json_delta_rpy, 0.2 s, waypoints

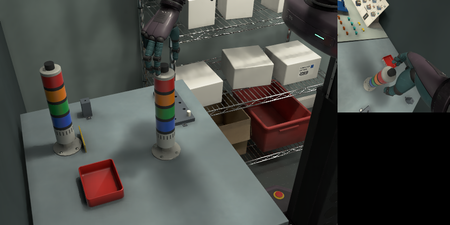R 490 -85 306, -1 6 -100, 84 55 2, 77, tips 15 1 124, 24 92 126, 6 93 125, -10 40 66, -22 39 59. Base. Camera 803 772 833, -28 -75 -60, -93 36 -2

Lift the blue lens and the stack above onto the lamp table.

{"arm": {"position": {"x": -15.5, "y": -10.3, "z": 3.5}, "rotation": {"roll": 6.7, "pitch": 3.2, "yaw": -27.8}, "thumb": {"thumb_x": 0.1, "thumb_y": 0.1, "thumb_z": 0.0}, "index": {"index_x": 0.0, "index_y": 0.8, "index_z": -0.3}, "middle": {"middle_x": 0.0, "middle_y": 0.2, "middle_z": 0.0}, "ring": {"ring_x": 0.0, "ring_y": -0.1, "ring_z": -0.8}, "little": {"little_x": 0.7, "little_y": -0.1, "little_z": -0.1}}, "base": {"forward": 0.5, "left": 0.4, "turn_left": 0.0}}
